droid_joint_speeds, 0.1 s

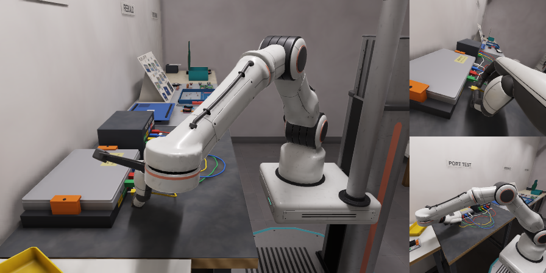R joints -53 40 74 -92 130 111, 558 316 36, 39 -29 -88, -9 -96 27, 0, tips 25 51 154, 26 79 156, 9 64 89, -14 61 79, -31 60 72. Torso joints 314. Base. Camera 403 935 417, 0 -94 -35, -100 0 0

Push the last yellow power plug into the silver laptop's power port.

[0.03, 0.04, -0.10, -0.05, 0.03, -0.08, 1.00, 0.000, 0.000, 0.000, 0.002, -0.011, 0.000, 0.000, 0.000, 0.000, 0.000, 0.000, 0.000, 0.000, 0.000, 0.000, 0.000, 0.000, 0.000, 0.00]
